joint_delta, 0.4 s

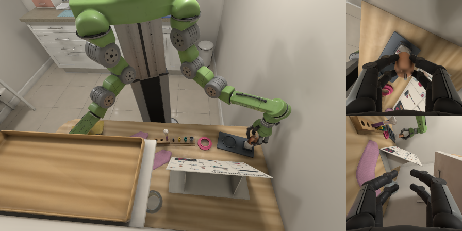R joints 55 -22 82 13 143 -155 -37, 417 -289 973, 45 89 -9, 16 2 99, 25, tips 18 -21 146, 18 21 147, -18 21 147, -18 -21 146. L joints 30 20 40 46 55 -135 -161, 547 444 913, 5 -7 -100, 100 -4 5, 20, tips 18 18 145, 18 -19 145, -18 -18 145, -18 18 145. Torso joints 734. Base. Camera 795 -89 1706, -57 16 -81, 31 95 -3

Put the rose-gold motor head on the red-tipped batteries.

R500499501500501499500499t500501500i500501500m500500500r500501500 L500497502501501500502497t500500500m500500500r500500500 B500500500
